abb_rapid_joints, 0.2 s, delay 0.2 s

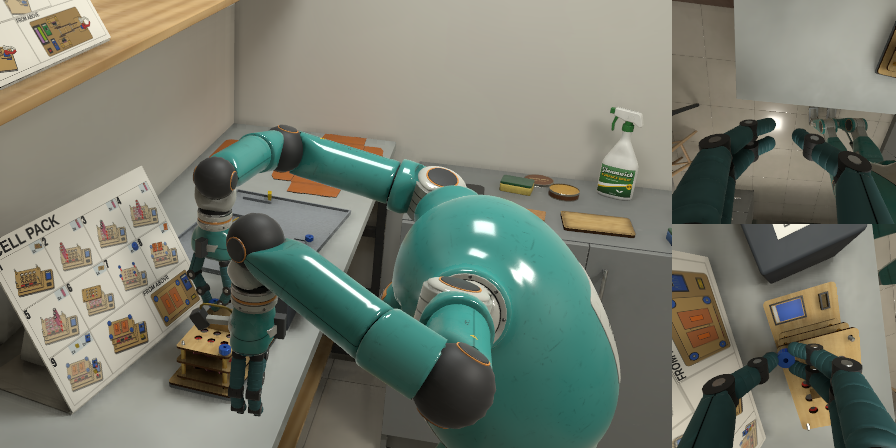R joints 124 39 -71 90 101 -96 -75, 487 18 102, 2 1 -100, -90 44 -1, 9, tips 0 -14 146, 12 12 146, -12 12 146. L joints 126 115 -74 120 -64 104 -58, 361 392 172, 0 0 -100, -8 -100 0, 17, tips 0 18 145, 12 -17 146, -12 -17 147. Torso joints 383. Base. Camera 229 1321 858, 3 -91 -41, -100 -6 6
T_ROB_R: MoveAbsJ [124.2,38.8,-71.3,89.8,100.8,-96.1,-74.5], vmax, fine, tool0;
T_ROB_R: g_MoveTo 9.3;
T_ROB_R: Set_thumb [0.0,-14.1,145.8];
T_ROB_R: Set_index [11.5,12.4,146.4];
T_ROB_R: Set_middle [-11.5,12.2,146.5];
T_ROB_L: MoveAbsJ [125.5,114.6,-74.1,119.8,-64.0,103.9,-58.0], vmax, fine, tool0;
T_ROB_L: g_MoveTo 17.4;
T_ROB_L: Set_thumb [0.0,17.5,145.0];
T_ROB_L: Set_index [11.5,-17.1,146.2];
T_ROB_L: Set_middle [-11.5,-16.8,146.6];
Set_torso [382.9];
Set_base [0.0,0.0,0.0];

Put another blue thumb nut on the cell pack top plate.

T_ROB_R: MoveAbsJ [126.5,39.8,-74.8,90.4,103.5,-93.5,-21.4], vmax, fine, tool0;
T_ROB_R: g_MoveTo 0.0;
T_ROB_R: Set_thumb [0.0,-1.1,140.7];
T_ROB_R: Set_index [11.5,4.9,144.0];
T_ROB_R: Set_middle [-11.5,3.5,143.4];
T_ROB_L: MoveAbsJ [125.6,114.5,-74.0,119.8,-64.0,104.0,-58.0], vmax, fine, tool0;
T_ROB_L: g_MoveTo 17.6;
T_ROB_L: Set_thumb [0.0,17.6,145.0];
T_ROB_L: Set_index [11.5,-16.7,146.4];
T_ROB_L: Set_middle [-11.5,-16.1,146.6];
